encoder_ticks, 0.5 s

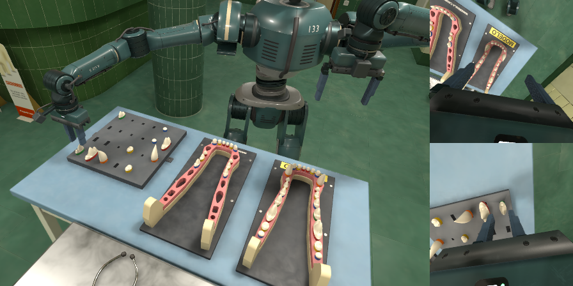R joints 49 75 -49 53 -98 85 -8, 391 -670 58, 0 0 -100, -31 -95 0, 31. L joints 116 31 -90 99 -66 100 -110, 416 100 320, 0 0 -100, 0 100 0, 110. Torso joints 442. Base. Camera 1074 -199 677, -76 -2 -64, -8 99 6
2603,2904,1494,2653,931,3015,1961,31,3369,2398,1028,3169,1303,3184,796,110,442,0,0,2048

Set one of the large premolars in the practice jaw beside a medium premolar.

2601,2888,1490,2623,922,3001,1945,31,3369,2398,1028,3169,1303,3184,796,110,442,0,0,2048
